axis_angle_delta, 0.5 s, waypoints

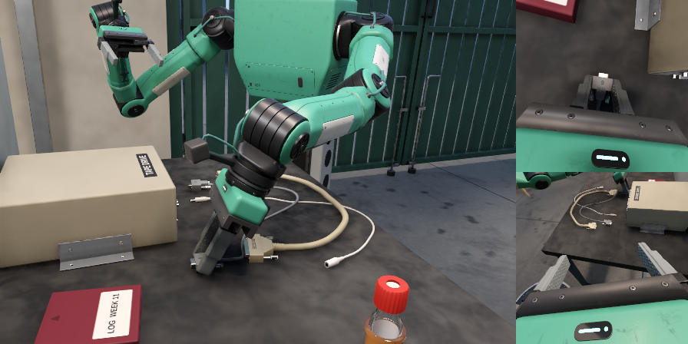R 512 -210 223, 34 82 -46, 93 -35 7, 110. L 890 268 16, 33 -33 -88, -71 -70 0, 31. Camera 1327 588 351, -82 -45 -35, -49 87 4

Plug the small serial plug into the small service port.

right position: 0.0 0.0 0.0; rotation: -0.46 -0.89 0.01 0.1
left position: -5.2 -2.6 2.4; rotation: -0.12 -0.12 0.99 4.3; gripper: 0.0
